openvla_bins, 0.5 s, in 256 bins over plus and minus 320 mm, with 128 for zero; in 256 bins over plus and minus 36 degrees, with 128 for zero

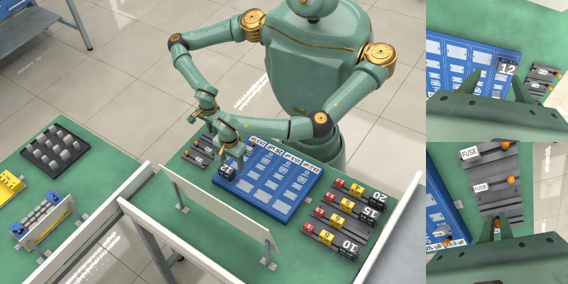R 0 -45 1686, 12 64 76, -78 -41 47, 13. L 67 75 1492, 11 63 77, -79 -42 45, 67. Base. Camera 1333, -12 -63 -76

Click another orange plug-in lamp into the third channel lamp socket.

165 136 108 128 128 128 0 169 156 108 128 129 127 123 128 128 128
